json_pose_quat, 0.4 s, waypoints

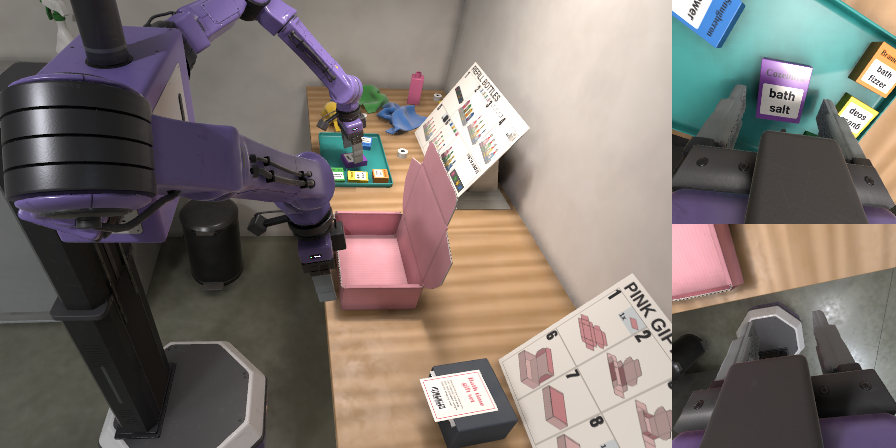R 397 -206 1055, 22 0 -98, 0 -100 0, 60. L 521 453 899, 20 5 -98, 27 -96 0, 79. Base. Camera 341 -711 1632, 10 74 -66, 100 -6 7
{"right": {"position": [0.397, -0.206, 1.055], "rotation": [0.002, -0.994, -0.002, -0.110], "gripper": 0.060}, "left": {"position": [0.521, 0.453, 0.899], "rotation": [0.012, -0.985, -0.137, -0.101], "gripper": 0.079}, "base": [0.000, 0.000, 0.000]}

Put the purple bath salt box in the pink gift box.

{"right": {"rotation": [0.004, -0.994, -0.003, -0.112]}, "left": {"position": [0.528, 0.456, 0.869], "rotation": [0.012, -0.985, -0.139, -0.103]}}
